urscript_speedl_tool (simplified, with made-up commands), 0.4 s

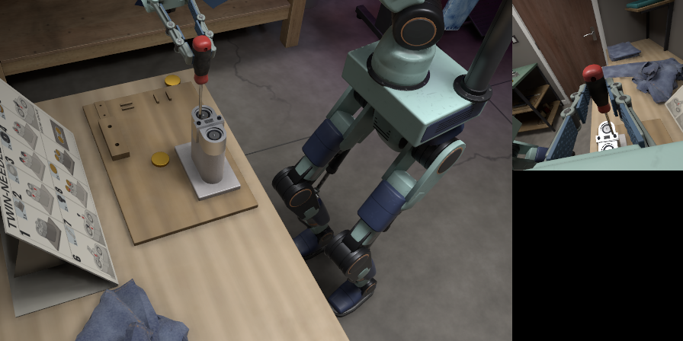R -42 702 863, 46 25 -85, -88 0 -47, 31. Camera 1851, 7 77 64, 100 -9 0

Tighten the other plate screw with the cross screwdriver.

speedl(in_tool([-0.010, 0.004, 0.001, 0.01, 0.02, -0.02]), a=5)
rq_move(212)
